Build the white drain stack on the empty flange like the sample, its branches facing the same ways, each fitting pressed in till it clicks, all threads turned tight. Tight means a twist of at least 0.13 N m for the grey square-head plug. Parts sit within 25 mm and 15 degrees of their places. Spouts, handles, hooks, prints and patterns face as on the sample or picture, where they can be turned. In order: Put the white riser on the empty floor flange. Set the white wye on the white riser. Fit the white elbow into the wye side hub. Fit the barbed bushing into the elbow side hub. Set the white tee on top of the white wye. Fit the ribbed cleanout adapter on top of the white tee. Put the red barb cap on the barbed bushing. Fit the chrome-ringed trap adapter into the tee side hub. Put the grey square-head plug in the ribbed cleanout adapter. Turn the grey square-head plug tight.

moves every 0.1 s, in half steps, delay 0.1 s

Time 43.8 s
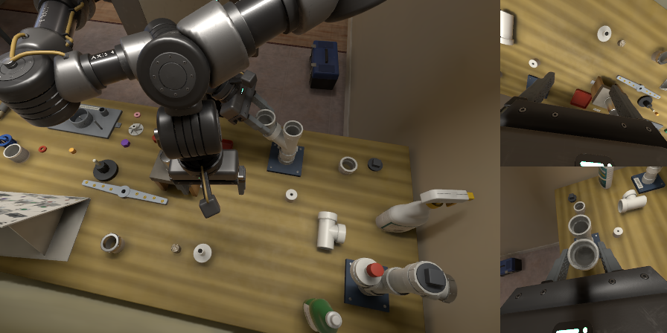C563 R512634348571569486479501402059e409581327 L481624298500600500400500501095e529538334

L500500500500500500460
L500500500500500500464
hold
hold
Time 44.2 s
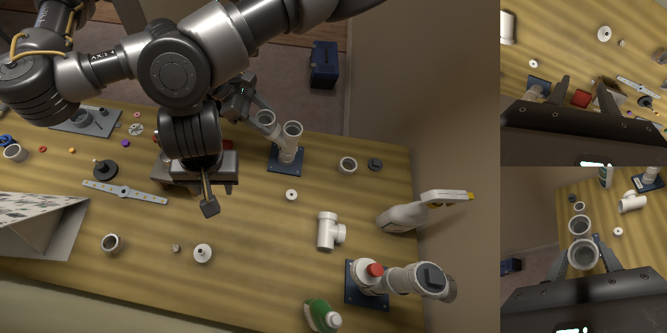C563 R512634348571569486479501402055e409581327 L481624298500600500400500501051e529538334

hold
R497494501 L498502499
R492484503501500503500 L495506497498498499500
R482464505 L490512493496492498500
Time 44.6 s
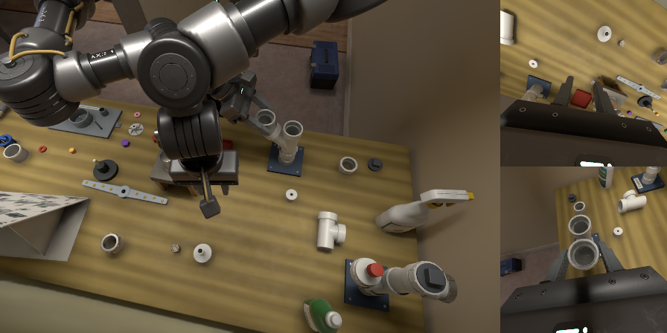C563 R511633348571569486479501402056e409581327 L481625297500600500400500500038e529538334

R471442505500500504500 L487520487493488496500
R445436499501500512500 L480528481491484496500
R417440492505500522500 L476536477489482495500
R394450485505500529500 L473542473487480494500
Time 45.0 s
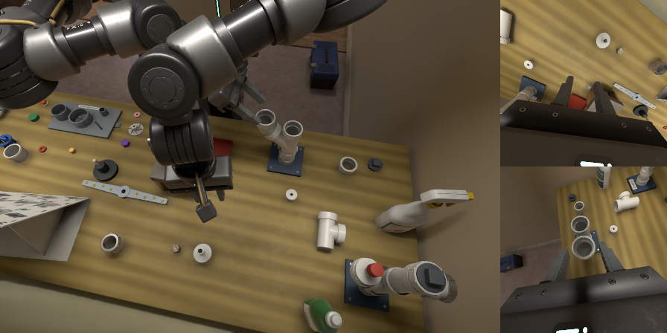C563 R506624349568572486479500402056e406570328 L478628295502600496400502493038e525541332

R385460481507500530500e425420521 L473546469487478494500
R382468477506500532500e420430523 L473548469487478496500
R382474477507500530500e420444525 L473550469487478496500
R380476476506500532500 L475550470484480496500
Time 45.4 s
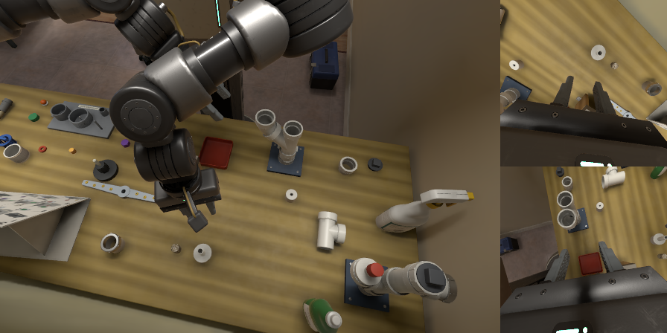C563 R484616345553584489479500402056e391554331 L473637289507599489402505479038e516548330

R378478475506500532500 L477550471484480496500
R376480475506500532500e429442541 L479550470486480497500
R378482475507500530500e433440545 L481552471486478497500
R378482475507500530500e440434553 L485550472486480497500
